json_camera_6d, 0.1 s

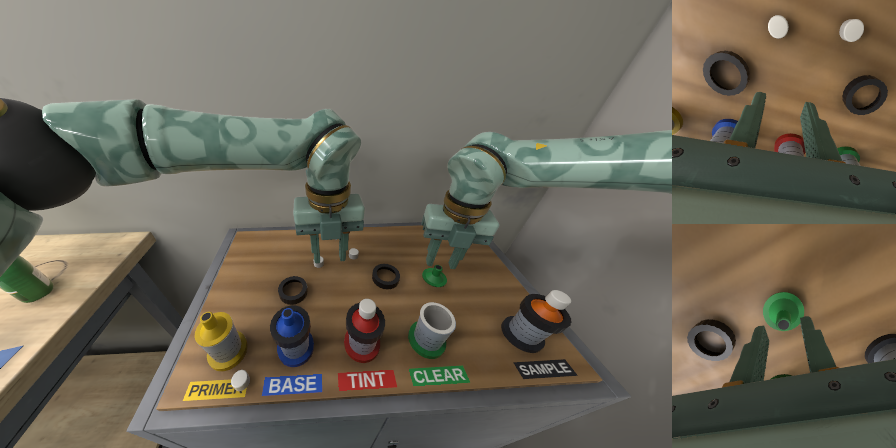R 220 76 465, 0 79 61, 98 12 -15, 35. L -12 59 433, 0 79 61, 99 -7 9, 38. Base. Camera 421, 0 -79 -62
{"right": {"position": [0.220, 0.076, 0.465], "rotation": [0.193, -0.603, 0.774, 0.981, 0.118, -0.153], "gripper": 0.035}, "left": {"position": [-0.012, 0.059, 0.433], "rotation": [-0.115, -0.609, 0.785, 0.993, -0.070, 0.091], "gripper": 0.038}, "base": [0.000, 0.000, 0.000]}

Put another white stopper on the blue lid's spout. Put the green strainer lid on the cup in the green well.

{"right": {"position": [0.220, 0.076, 0.465], "rotation": [0.194, -0.602, 0.774, 0.981, 0.119, -0.153], "gripper": 0.035}, "left": {"position": [-0.030, 0.056, 0.480], "rotation": [-0.132, -0.614, 0.778, 0.991, -0.082, 0.104], "gripper": 0.038}, "base": [0.000, 0.000, 0.000]}
